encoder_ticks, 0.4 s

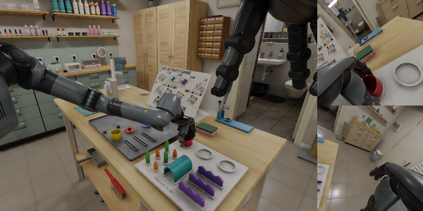R joints 89 67 -54 84 -103 85 -144, 649 -169 1264, 0 -1 -100, 100 0 0, 96, tips 17 -13 122, 29 106 123, 6 107 125, -18 107 121. L joints 38 37 -42 87 15 -87 86, 684 250 904, 2 -2 -100, -72 -70 0, 50, tips 17 -14 124, 27 -80 125, 6 -80 124, -14 -42 56. Torso joints 700. Camera 493 -353 1319, 11 92 -38, 99 -12 -1
3065,2813,1431,3001,882,3012,408,96,17,-13,122,29,106,123,6,107,125,-18,107,121,2477,2470,1568,3034,2216,1058,3026,50,17,-14,124,27,-80,125,6,-80,124,-14,-42,56,700

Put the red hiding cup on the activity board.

3065,2813,1431,3000,882,3012,407,96,17,-13,122,29,106,124,6,107,125,-18,107,121,2477,2470,1568,3034,2216,1059,3026,67,17,-6,124,28,-88,125,6,-88,124,-14,-42,63,700
